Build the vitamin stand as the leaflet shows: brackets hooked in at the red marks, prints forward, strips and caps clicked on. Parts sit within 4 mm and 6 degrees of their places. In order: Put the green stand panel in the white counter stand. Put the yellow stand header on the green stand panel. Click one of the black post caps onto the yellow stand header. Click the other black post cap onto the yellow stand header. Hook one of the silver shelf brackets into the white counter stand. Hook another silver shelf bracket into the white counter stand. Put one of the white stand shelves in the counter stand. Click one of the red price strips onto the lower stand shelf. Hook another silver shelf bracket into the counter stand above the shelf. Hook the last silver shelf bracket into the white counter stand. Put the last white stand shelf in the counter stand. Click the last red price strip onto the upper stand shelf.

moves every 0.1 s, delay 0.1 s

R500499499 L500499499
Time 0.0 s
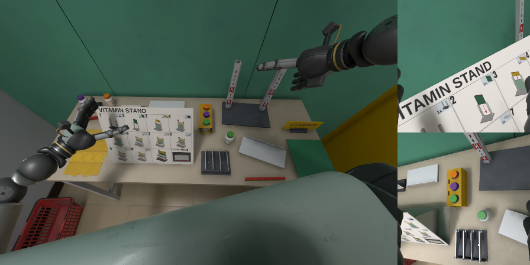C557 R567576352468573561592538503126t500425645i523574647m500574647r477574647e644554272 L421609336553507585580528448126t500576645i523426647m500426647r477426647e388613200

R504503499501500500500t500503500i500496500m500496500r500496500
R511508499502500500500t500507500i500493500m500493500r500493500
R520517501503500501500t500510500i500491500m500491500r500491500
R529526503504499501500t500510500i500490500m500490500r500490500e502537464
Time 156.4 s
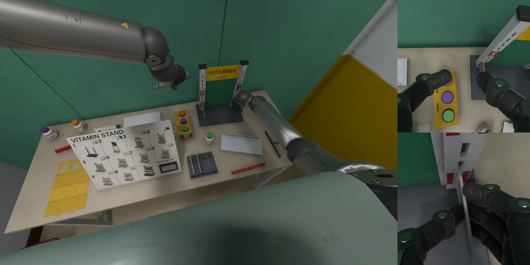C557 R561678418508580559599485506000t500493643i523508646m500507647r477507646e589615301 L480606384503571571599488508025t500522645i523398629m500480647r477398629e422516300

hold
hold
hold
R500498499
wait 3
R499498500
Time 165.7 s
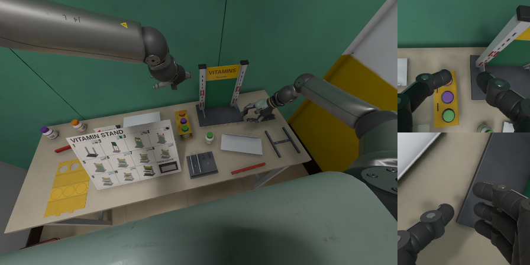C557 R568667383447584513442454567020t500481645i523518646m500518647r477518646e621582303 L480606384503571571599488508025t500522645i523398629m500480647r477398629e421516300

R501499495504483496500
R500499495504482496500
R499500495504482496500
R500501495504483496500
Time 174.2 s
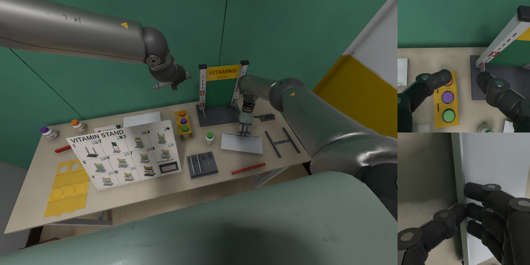C557 R563688368497592460490460409000t500494644i523509647m500508647r477508647e567581332 L480606384503571571599488508025t500522645i523398629m500480647r477398629e422516300

hold
hold
hold
hold
R500497494
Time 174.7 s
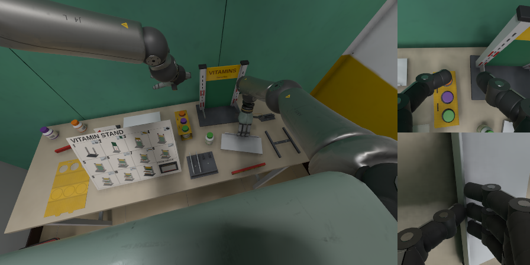C557 R563689368497592460490460409000t500494644i523509647m500508647r477508647e566581331 L480606384503571571599488508025t500522645i523398629m500480647r477398629e422516300

R500497493
R500497494499501500500
hold
hold
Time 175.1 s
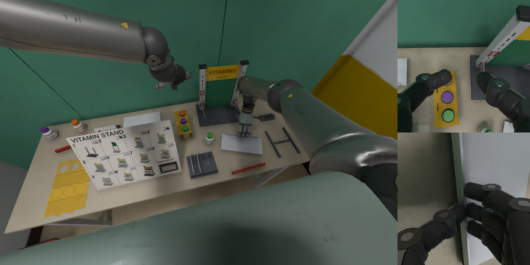C557 R563689367497592460489460409000t500494644i523509647m500508647r477508647e567581332 L480606384503571571599488508025t500522645i523398629m500480647r477398629e422516300

Rt500528482i500479489m500479489r500480489
Rt500514493i500490496m500490496r500490496
Rt500499500i500500501m500500501r500500501
Ri500501500m500501500r500501500
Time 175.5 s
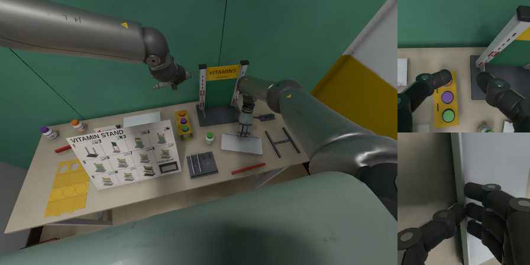C557 R563689367497591460489460409000t500493644i523510647m500509647r477508647e567581331 L480606384503571571599488508025t500522645i523398629m500480647r477398629e422516300

hold
Rt500500499i500501499m500501499r500501499
Rt500499499i500502499m500502499r500502499
Rt500495499i500505499m500506499r500506499
Rt500493500i500504500m500504500r500505500
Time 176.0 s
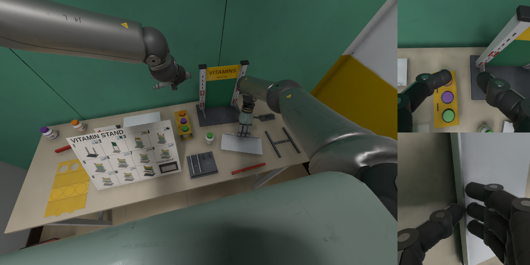C557 R563689367497591460489459409004t500490644i523512646m500512647r477511646e566581332 L480606384503571571599488508025t500522645i523398629m500480647r477398629e422516300

Rr500503500
Rt500496501
R499500496501500500500
R498501496
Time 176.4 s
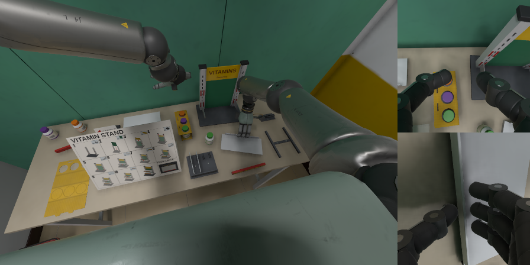C557 R563689367497591460489460409012t500484644i523515647m500515647r477514646e566581332 L480606384503571571599488508025t500522645i523398629m500480647r477398629e422516300

R498502496501500501500
R498502496502500501500
hold
hold
